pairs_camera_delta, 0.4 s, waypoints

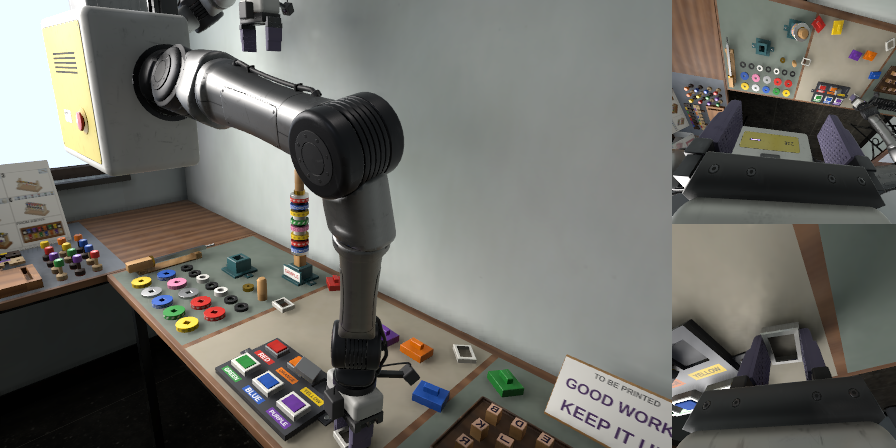R 27 348 717, -2 94 33, 49 30 -82, 38. L -183 -435 1047, -2 94 33, 69 26 -68, 94. Base. Camera 583, 2 -94 -34

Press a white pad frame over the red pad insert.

R: position x=-11 y=-30 z=+8 rotation rx=-0.1 ry=+7.9 rz=+2.8 grip=-10
